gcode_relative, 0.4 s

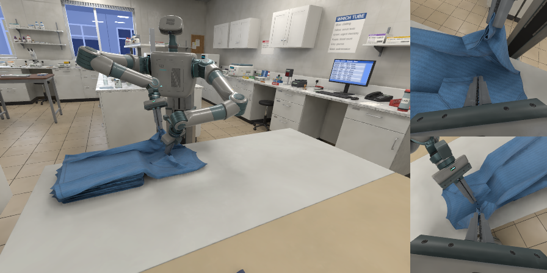R 450 45 153, 41 29 -87, 12 -96 -26, 6. L 529 119 48, -37 -38 -85, -88 45 18, 3. Base. Camera 1466 484 555, -91 -15 -38, -18 98 4

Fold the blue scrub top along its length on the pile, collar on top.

T1 G91 G1 X0.0 Y0.0 Z0.0 A0.0 B0.0 C0.0 S7.3
T2 G91 G1 X30.9 Y12.8 Z40.7 A1.4 B-0.7 C0.0 S6.0
